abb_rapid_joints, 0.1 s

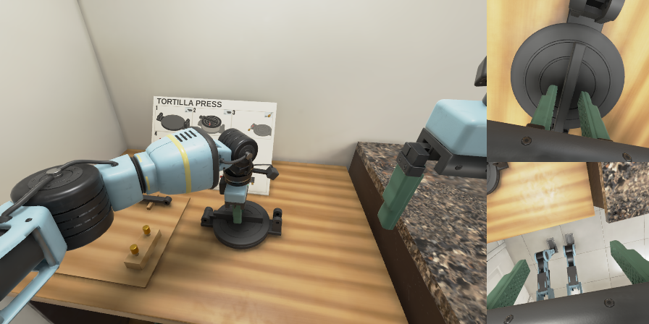R joints 149 43 -87 115 -60 102 -103, 393 -177 1130, 1 -1 -100, -2 -100 0, 110. L joints 111 12 -89 58 -95 86 -43, 627 88 851, -1 -1 -100, -100 -1 1, 30. Torso joints 391. Base. Head 8 34. Camera 207 13 1313, 82 12 -56, 15 -99 0
T_ROB_R: MoveAbsJ [149.1,43.1,-86.8,114.7,-59.5,101.9,-103.3], vmax, fine, tool0;
T_ROB_R: g_MoveTo 110.0;
T_ROB_L: MoveAbsJ [111.2,11.8,-89.2,58.2,-94.7,86.2,-42.8], vmax, fine, tool0;
T_ROB_L: g_MoveTo 29.8;
Set_torso [391.4];
Set_base [0.0,0.0,0.0];
Set_head [8.5,34.4];

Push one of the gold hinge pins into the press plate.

T_ROB_L: MoveAbsJ [113.9,12.4,-88.3,59.3,-93.3,89.7,-42.1], vmax, fine, tool0;
